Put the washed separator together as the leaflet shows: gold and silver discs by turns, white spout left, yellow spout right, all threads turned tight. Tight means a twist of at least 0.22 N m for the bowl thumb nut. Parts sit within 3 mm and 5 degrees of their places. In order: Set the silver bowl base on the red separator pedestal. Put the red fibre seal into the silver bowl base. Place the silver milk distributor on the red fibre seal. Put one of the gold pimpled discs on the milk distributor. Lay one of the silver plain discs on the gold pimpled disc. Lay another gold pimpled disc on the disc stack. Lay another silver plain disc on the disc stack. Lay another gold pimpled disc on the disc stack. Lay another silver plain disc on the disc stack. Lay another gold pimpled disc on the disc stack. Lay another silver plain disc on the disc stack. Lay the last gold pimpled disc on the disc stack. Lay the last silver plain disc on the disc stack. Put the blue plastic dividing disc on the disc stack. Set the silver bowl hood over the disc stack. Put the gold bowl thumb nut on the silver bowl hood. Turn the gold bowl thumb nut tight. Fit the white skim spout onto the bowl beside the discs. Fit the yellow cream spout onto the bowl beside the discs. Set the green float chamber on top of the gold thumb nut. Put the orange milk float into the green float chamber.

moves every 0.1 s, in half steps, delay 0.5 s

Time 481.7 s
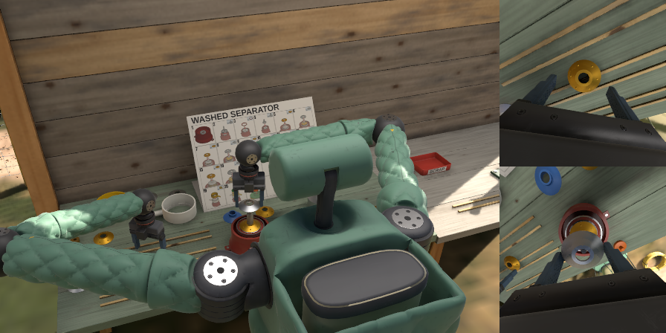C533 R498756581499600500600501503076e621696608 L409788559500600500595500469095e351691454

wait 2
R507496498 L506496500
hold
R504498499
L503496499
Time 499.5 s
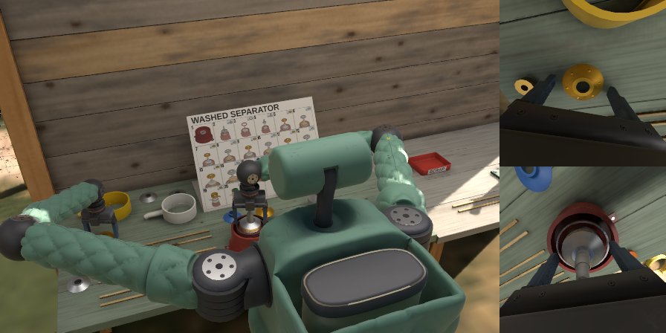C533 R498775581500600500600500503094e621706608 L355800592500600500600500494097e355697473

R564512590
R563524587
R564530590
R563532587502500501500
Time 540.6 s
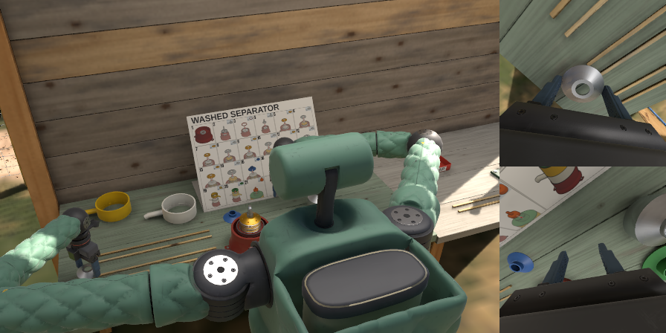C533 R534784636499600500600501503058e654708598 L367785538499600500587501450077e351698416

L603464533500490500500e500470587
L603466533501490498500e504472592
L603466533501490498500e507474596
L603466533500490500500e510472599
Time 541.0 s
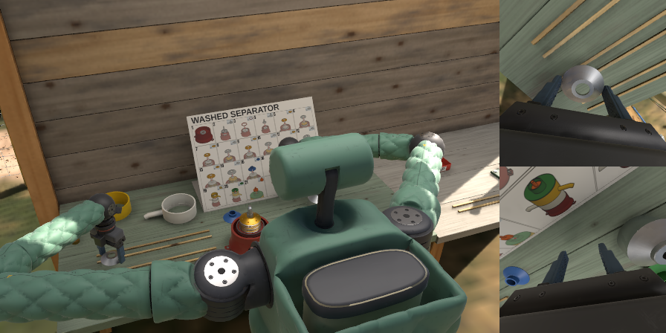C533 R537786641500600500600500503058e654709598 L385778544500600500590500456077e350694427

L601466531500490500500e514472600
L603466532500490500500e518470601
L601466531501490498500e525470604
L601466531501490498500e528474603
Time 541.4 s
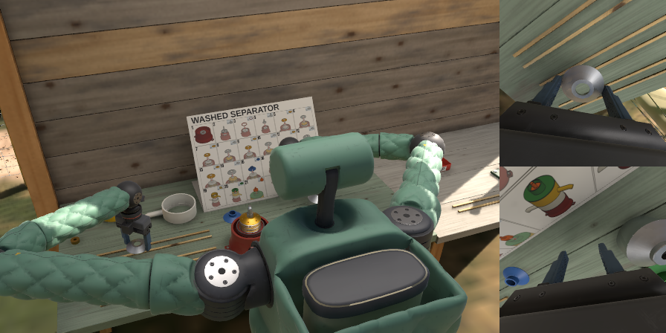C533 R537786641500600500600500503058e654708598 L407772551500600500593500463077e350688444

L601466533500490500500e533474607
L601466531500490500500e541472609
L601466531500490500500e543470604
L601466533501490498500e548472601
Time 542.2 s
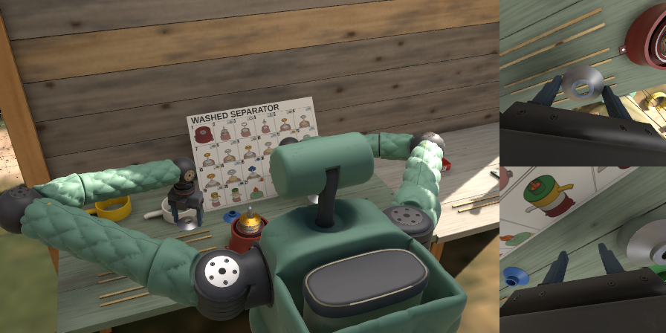C533 R537786641500600500600500503058e654709598 L450759565499600500597501477077e361675484

L597476531501492498500e567484589
L591488529501492498500e566492584
L578500525501492498500e558500571
L558516516500494500500
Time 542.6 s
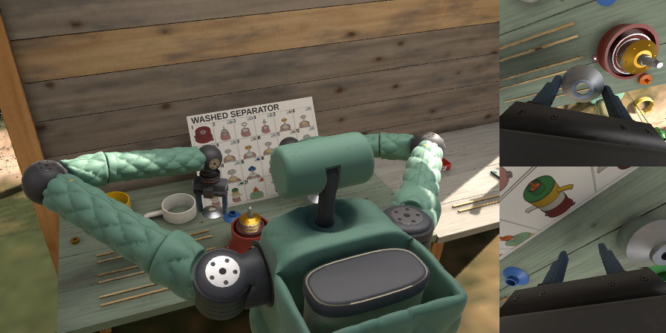C533 R537786641499600500600501503058e654709598 L471752573499600500599501485077e373668504

L535528510
L518530504501498498500
L505526498
hold
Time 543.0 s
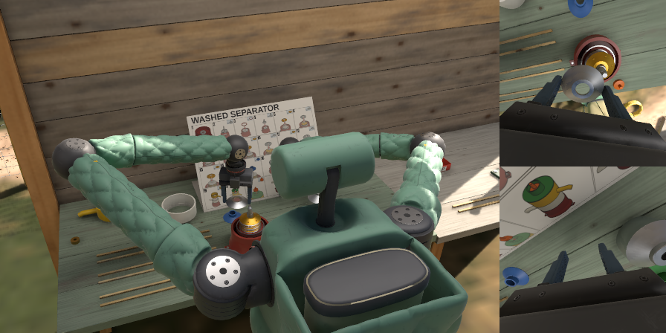C533 R537786641499600500600501503058e654708598 L492749580499600500600501491077e387664520

L497502497
hold
hold
hold
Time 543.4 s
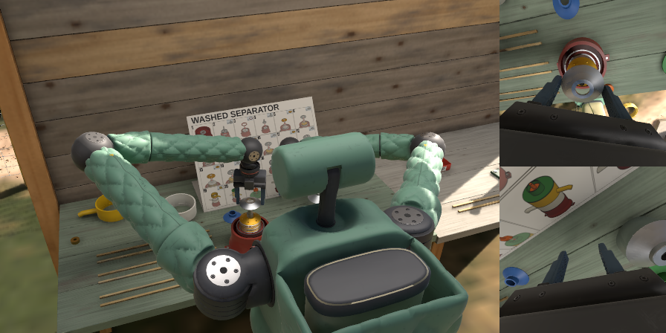C533 R537786641499600500600501503058e654708598 L499755582500600500600500494077e391667526

hold
hold
hold
R497496497
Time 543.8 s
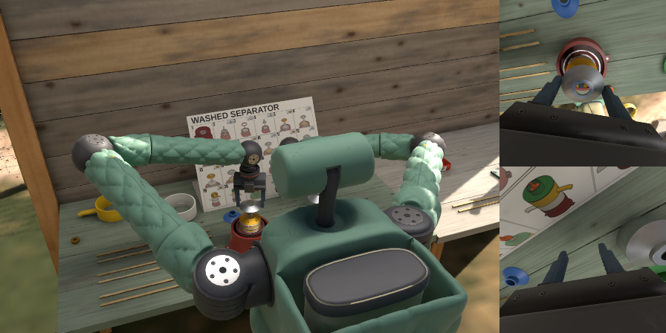C533 R537786641499600500600501503058e655709598 L499756582500600500600500494077e391668526

R495496496 L495498496
R495496496
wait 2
L501512496
L501528496
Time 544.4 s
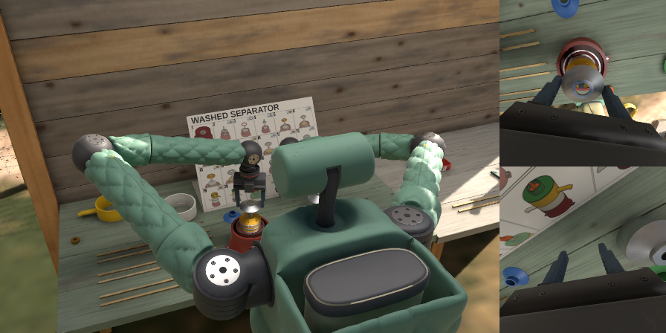C533 R536786641499600500600501503058e654709598 L498756582500600500600500494077e390668526

L499540496
L499546497e504526514
L499540497502500501500e507524515
L499530497e506524513
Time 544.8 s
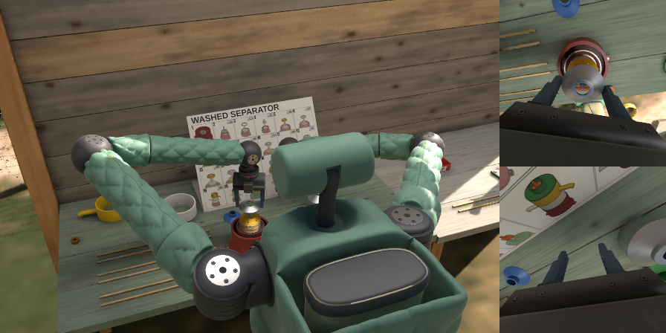C533 R536786640499600500600501503058e654709598 L498756582500600500600500494077e390668526

L501518498
L501504498
hold
hold
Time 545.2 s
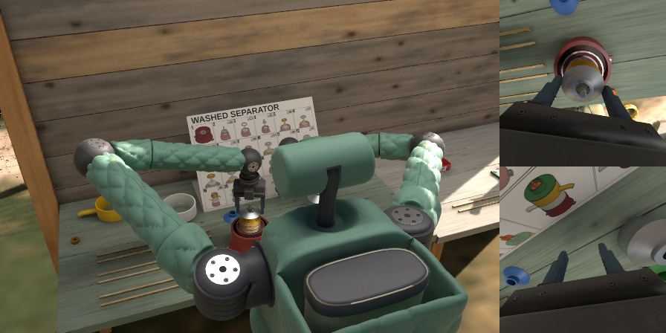C533 R536786640499600500600501503058e654708598 L498766582500600500600500494077e391673528

L499496497500500500517
hold
hold
hold
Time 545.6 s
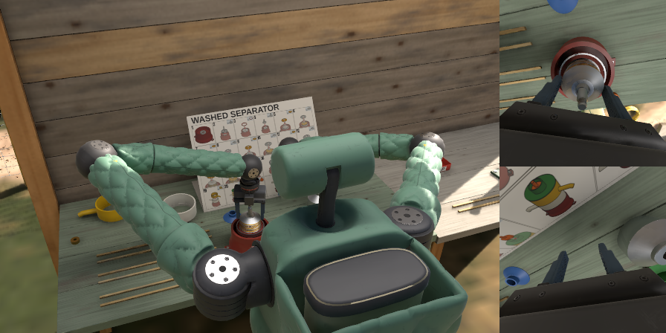C533 R536786640499600500600501503058e654709598 L498769582499600500600501494077e391674529

hold
hold
hold
hold
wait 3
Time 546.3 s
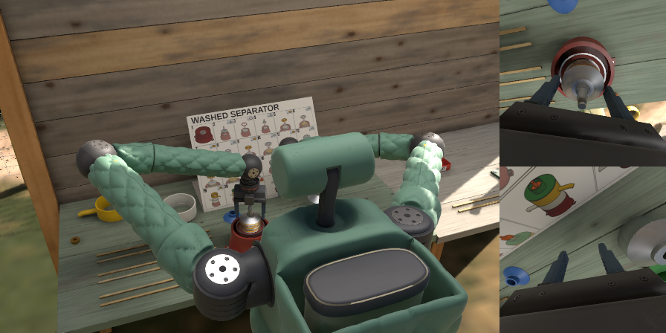C533 R536786640499600500600501503058e654709598 L498769582499600500600501494094e391674529

hold
R495496496 L499494496
R472494488 L499470496
R446492479 L499442497
R423492471e427502528 L499414497e496462486
R411490469 L491404497e496458482
R406488467 L460420499e474474464
R404490465 L424450499500500500462e455496446
R400492465 L398480501e442514435
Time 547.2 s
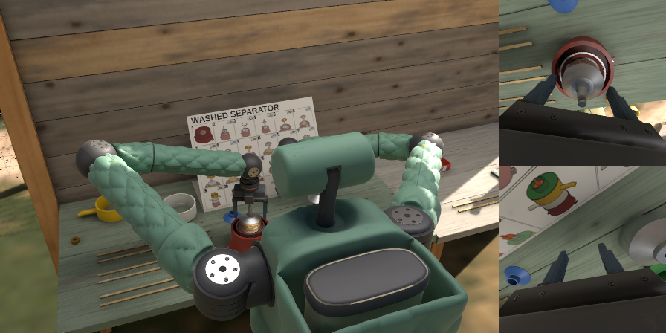C533 R531786639499600500600501503058e650709600 L498763582499600500600501494094e390671527

R404492467 L392502501e444522436
R405494467 L391516503e447532439
R414494468 L396522502e452536443
R421496471 L394526501e454536442
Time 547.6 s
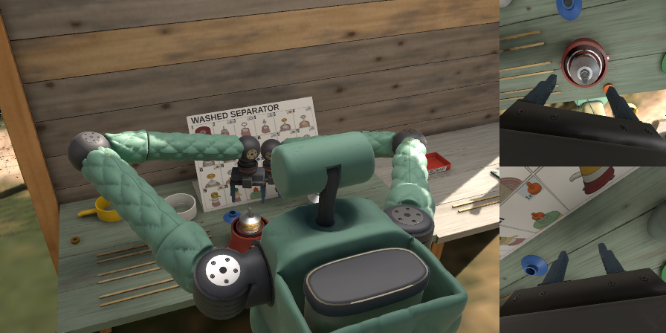C533 R514785633499600500600501503058e633708605 L493748582499600500600501494094e385664518

R434502475 L396526500e458536443
R455508482 L398526501e465532448
R470510488 L398526503e467530448
R489506494 L399526503e473528455
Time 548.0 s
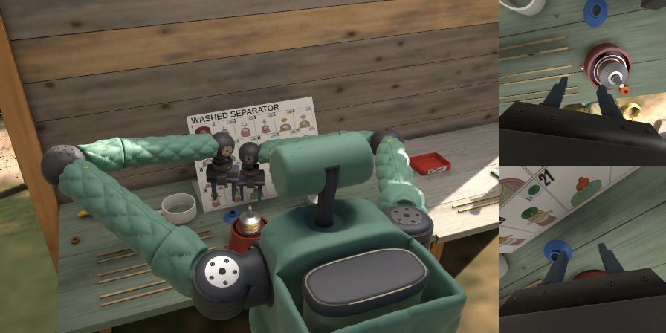C533 R491784626500600500600500503058e615709609 L467750583500600500600500494056e373668503

R499500497 L399526503e478530461
L396526502e478530459
L396526502e480532461
L398526503e484528467
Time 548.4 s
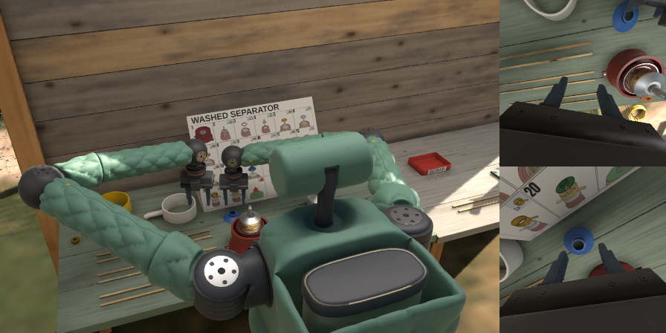C533 R480786622500600500600500503058e605710609 L444757583500600500600500494056e364674489

L396526502e487522470
L400526501e490520475
L398524503
L398526503
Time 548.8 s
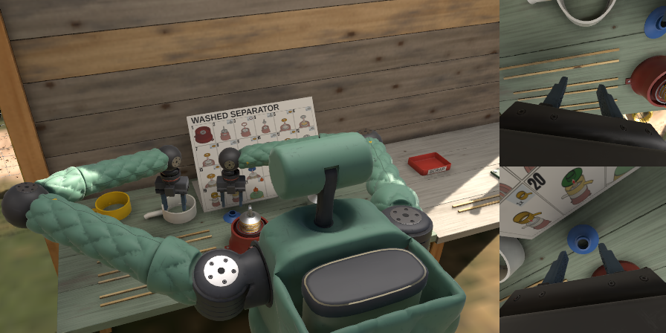C533 R479786621500600500600500503058e604710609 L425762584500600500600500494056e358680478

L398524501
L398524501e497520497
L396526502e498516499
L398524503e500516506
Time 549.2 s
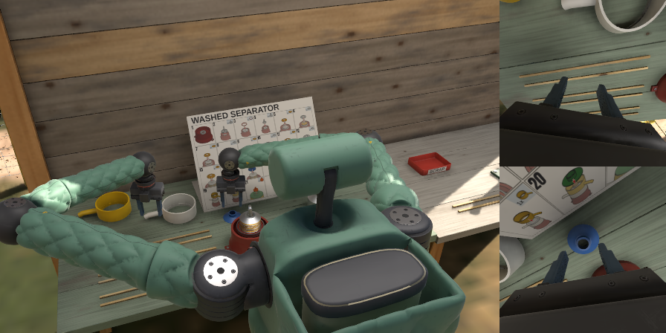C533 R479786621500600500600500503058e605710609 L402768585500600500600500494056e355684469

L398524503e501520511
L399524503e502518518
L398526503e503522522
L398524503e504522525
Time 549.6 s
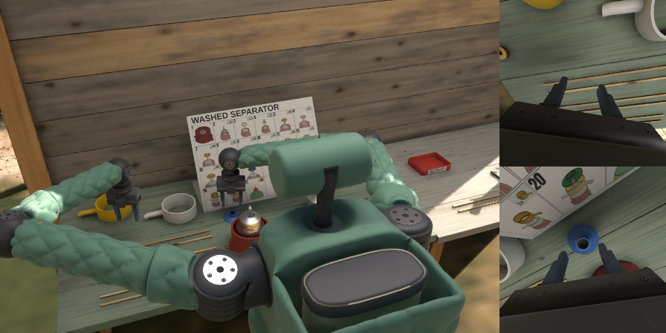C533 R479786621500600500600500503058e605710609 L379775585500600500600500494056e353688464

L398524501e505520527
L413520502
L425516502
L445512500
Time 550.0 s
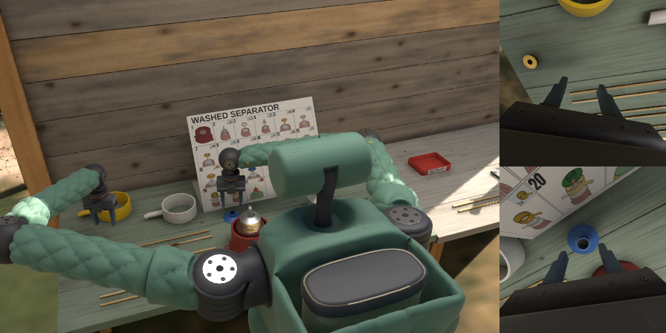C533 R479786621500600500600500503058e605711609 L357781586500600500600500494056e353691463

L462506500
L481500500
hold
hold
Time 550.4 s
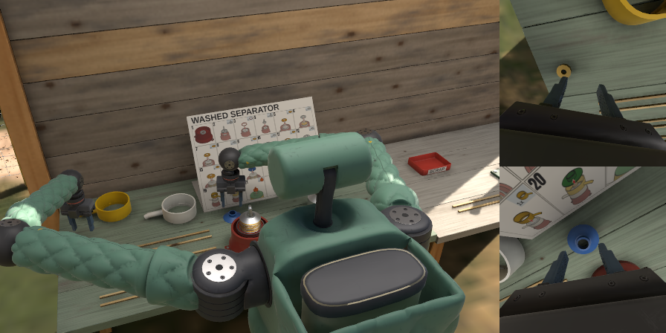C533 R479786621500600500600500503058e605710609 L336787587500600500600500494056e353694466

hold
hold
R502498501
R506498502 L506496500
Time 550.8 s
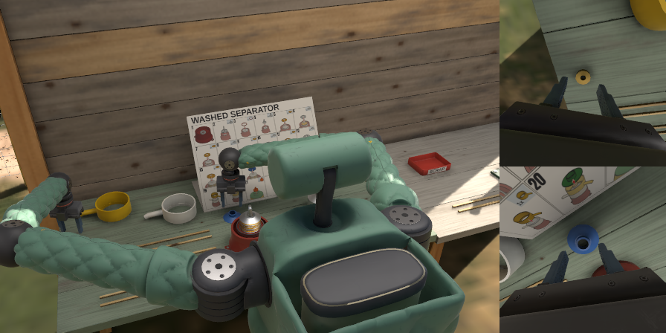C533 R479786621500600500600500503058e605710609 L329789587500600500600500494056e353696467

L506494500
hold
hold
hold
R499514496
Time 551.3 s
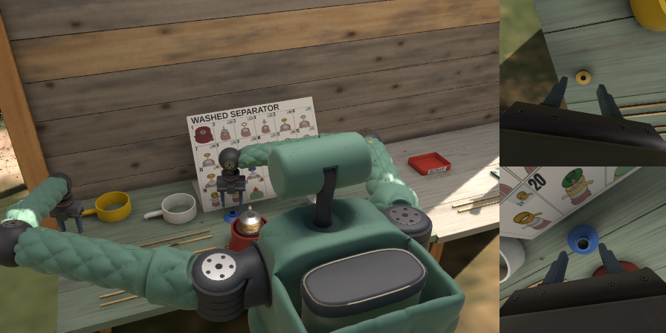C533 R480786622500600500600500503058e605710609 L329789587500600500600500494056e353696467

R500532494
R499540496
R501538498 L503496499
R503530499
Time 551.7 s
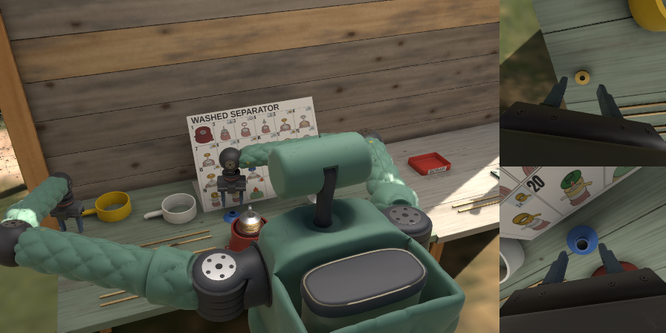C533 R480786622500600500600500503058e605710609 L329788587500600500600500494056e353695467

R503522499
R503508499
hold
hold
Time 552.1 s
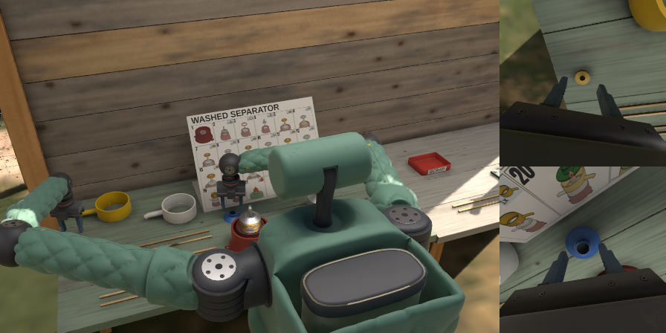C533 R479795621500600500600500503058e604715609 L329789587500600500600500494056e353696467

R503496499500500500465
hold
hold
hold
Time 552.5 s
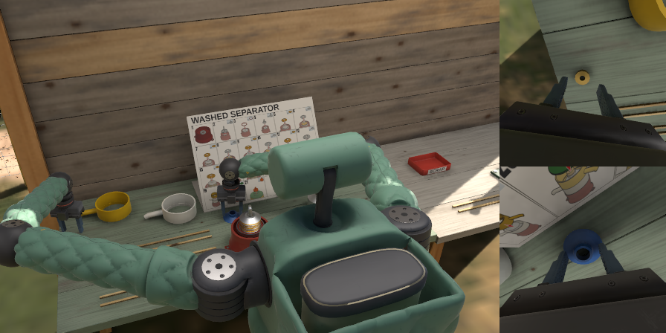C533 R479797621500600500600500503058e604716609 L329788587500600500600500494056e353696467

hold
hold
R503494499
R503472499
R503446497
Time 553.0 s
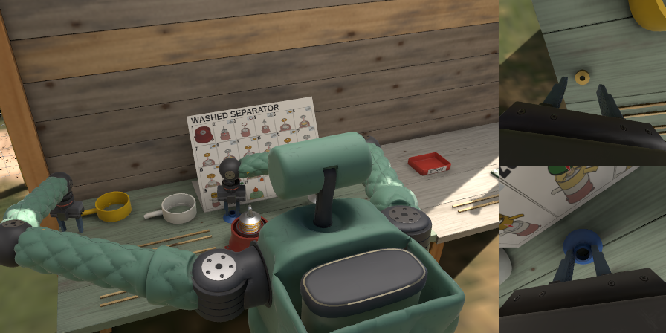C533 R479797621500600500600500503032e604716609 L329789587500600500600500494056e353696467

R504416495
R505398491
R507388486
R511386481
R516392472
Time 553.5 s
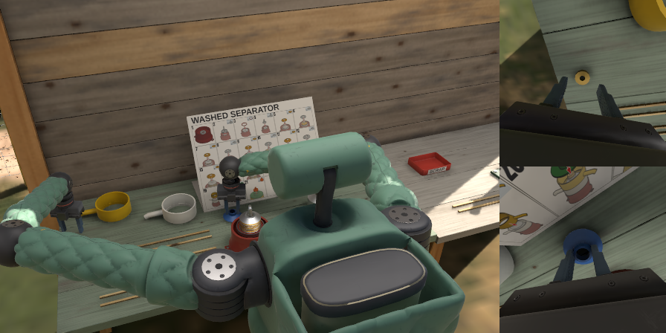C533 R479792621500600500600500503032e605714609 L329789587500600500600500494056e353696467

R522394461e509448499
R528408442 Le507502523
R536422428
R542450415
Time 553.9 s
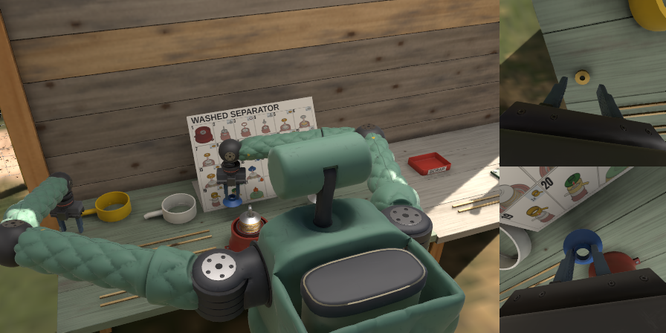C533 R481770618500600500600500503032e607703609 L329788587500600500600500494056e353696467

R546474404
R545490408
R539498418
R534506433
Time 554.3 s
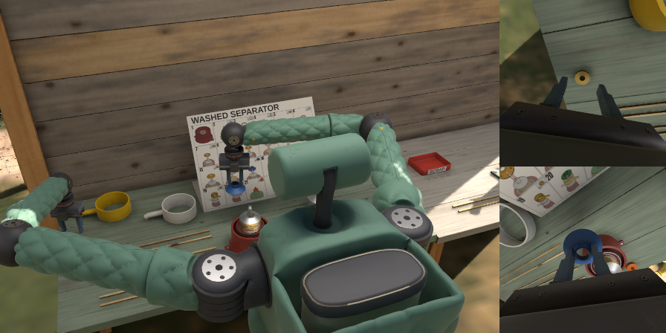C533 R486750607499600501600501503032e613692609 L329788587500600500600500494056e353695467

R527514448
R515520469
R506522487
R503514497
